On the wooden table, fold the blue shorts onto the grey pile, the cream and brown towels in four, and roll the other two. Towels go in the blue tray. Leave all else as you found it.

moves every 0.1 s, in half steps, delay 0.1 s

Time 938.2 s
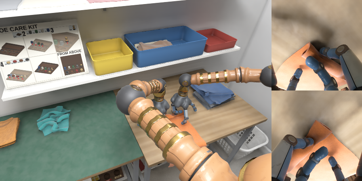C539 R575725455497600492534493406074t500475678i639500661m500569680r521500642e668620423 L541725446507600495466507594084t500525679i639500661m500421679r520500643e499606363

hold
hold
R504484496 L500476500
R504462496 L500456500e500478500
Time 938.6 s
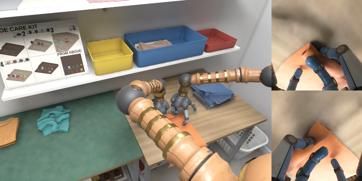C539 R575725455497600492534494406084t500475678i639500661m500579679r521500642e669620423 L541725446507600495466507594084t500525679i639500661m500421679r520500643e499607363

R501452496 L500448500e501474504
R500452497 L499452501e501484501
R501470499 L500472500499500499500e503498500
L500490500
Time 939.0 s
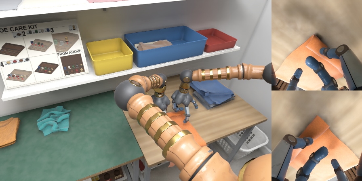C539 R575716455498600492534493406087t500473679i639500661m500579679r521500642e671615424 L541716446507600495466507594084t500525679i639500661m500421679r520500643e498600362

R500500497
hold
hold
hold
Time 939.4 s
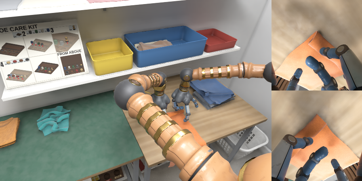C539 R575715455498600492534493406087t500473679i639500661m500579679r521500642e671614424 L541715446507600495466507594084t500525679i639500661m500421679r520500643e498600362

L500496497
R500498497
R500498497
hold
L503498497
hold
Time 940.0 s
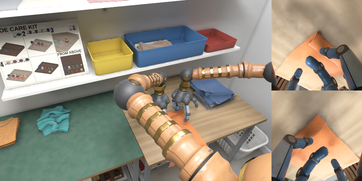C539 R575715454498600492534493406087t500473679i639500661m500579679r521500642e670614424 L541715446507600495466507594084t500525679i639500661m500421679r520500643e498600362

Lt500509498i489500508m500516500r491500511
Li487500509m500511502r490500512
Lt500511499i485500509m500510502r490500512
Lt500516501i484500508m500509501r489500511
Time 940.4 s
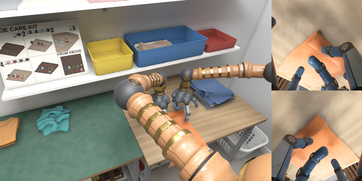C539 R575715454498600492534493406087t500473679i639500661m500579679r521500642e671614424 L541715446507600495466507594082t500533677i630500668m500432680r513500652e498600362

Lt500517502i484500508m500511501r489500510
Lt500518502i484500507m500511501r489500509
Lt500517500i484500506m500511500r490500506
Lt500512500i483500505m500512499r490500505
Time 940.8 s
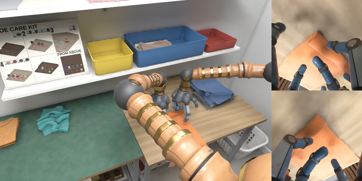C539 R575715454498600492534493406087t500473679i639500661m500579679r521500642e671614424 L541715446507600495466507594091t500553679i611500677m500443682r501500664e498600362

Li483500505m500512499r490500505
Li483500504m500511499r490500505
Li483500503m500511499r489500505
Li483500502m500511498r490500504
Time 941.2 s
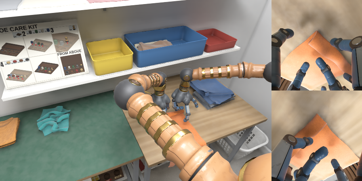C539 R575715454498600492534493406087t500473679i639500661m500579679r521500642e671614424 L541715446507600495466507594086t500562679i591500682m500456681r489500669e498600362

Li483500501m500510498r490500504
Rt500490498i488500508m500484499r491500511 Li483500501r489500504
Ri485500509m500489501r490500512 Li483500500r489500503
Rt500488499i485500509m500490502r490500512 Li483500499r490500503
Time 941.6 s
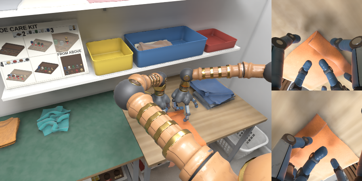C539 R575715454498600492534493406085t500468678i634500665m500572679r517500647e671614424 L541715446507600495466507594076t500562679i570500684m500467679r476500674e498600362

Rt500483501i484500508m500492502r489500511 Li483500498r490500502
Rt500482501i484500507m500491501r489500510 Li484500497r489500502
Rt500481501i484500507m500489501r489500509 Li485500497r489500502
Rt500487501i484500506m500489501r489500507 Li487500498r489500502
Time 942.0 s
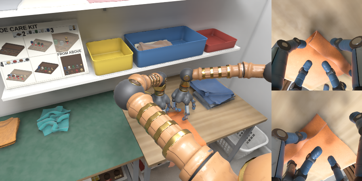C539 R575715454498600492534493406094t500448678i614500675m500562681r504500661e671614424 L541715446507600495466507594075t500562679i550500682m500468679r464500677e498600362

Ri483500505m500489500r490500506 Li489500498r489500501
Ri483500504m500488499r490500505 Li489500498r489500501
Ri483500504m500488499r490499505 L503498497r489499501
Ri483500503m500488499r490499505 Lr489499501
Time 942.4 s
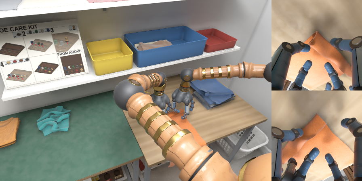C539 R575715454497600492534493406091t500438679i594500681m500548681r494501667e671614424 L541715446508600495465508594075t500562679i536500679m500468679r453502678e498600362

Ri483500502m500488499r490499505 Lr489498500
Ri483500501m500489498r490499504 Lr489498500
R500498500500508497500i483500500r490499503 L504498499501496501500i499500500r491498500
R499498504500520497500i483500500r490499503 L503498500500484503500
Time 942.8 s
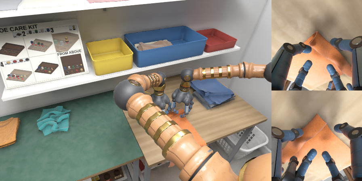C539 R575715454497600492534493406077t500438679i574500684m500535680r484501672e671614424 L541715446508600495465508593075t500562679i533500679m500468679r443501679e498600362

R497498506501528496500i483500498r490499503 L501496499499476504500
R497498506500530494500i483500498r489499504e476498498 L501496499499472504500e514496511
R498496507500530494500i485500498r489499503 L501498499499472504500
R497496508500528494500i487500499r489499503 L501498499499474504500
